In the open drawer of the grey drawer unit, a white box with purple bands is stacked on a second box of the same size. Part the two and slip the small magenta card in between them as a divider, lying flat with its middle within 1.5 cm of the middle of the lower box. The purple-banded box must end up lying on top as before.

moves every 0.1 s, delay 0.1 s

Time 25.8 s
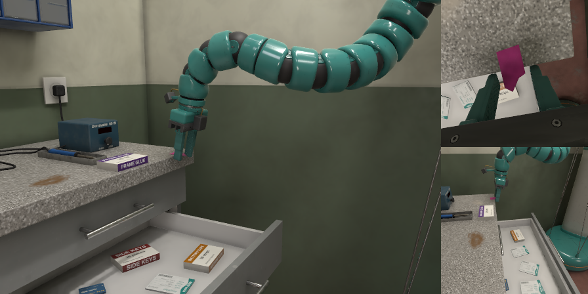C511 R474555488482598509548500588040e537496461

R501498500500500500497
hold
R501499499501500500497
hold
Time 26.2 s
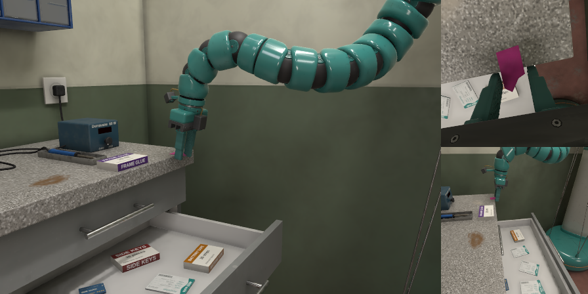C511 R474554488482598510548500588030e537496461

R501499499500500501497
hold
R501499500500500500497
hold
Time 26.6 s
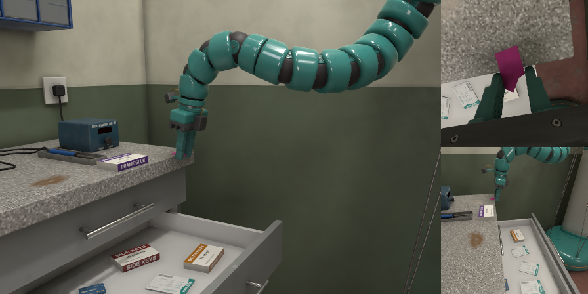C511 R474554488482598510548500588027e537496461

hold
R501499499500500500496
R501499499500500500509
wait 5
R504492497500500501500
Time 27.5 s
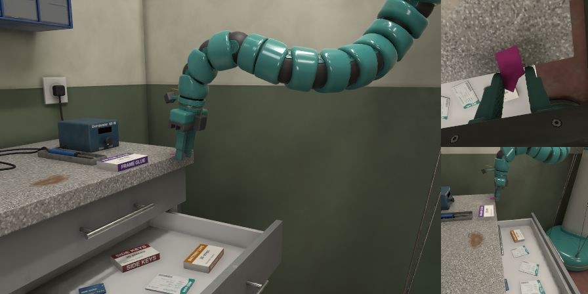C511 R474555488482598510548500588027e537496461

R507488493501500502500
R509491485503500506500
R510498479506500510500e527512460
R512505473508501513500e536522455
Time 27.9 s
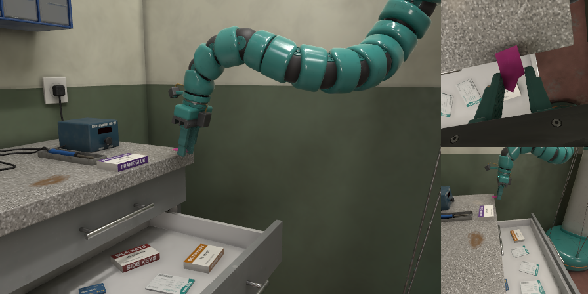C511 R477552481472595515548501588027e543497450

R513509470509501514500e542524456
R516519468507501511500e543524463
R517531467504500507500
R518544468
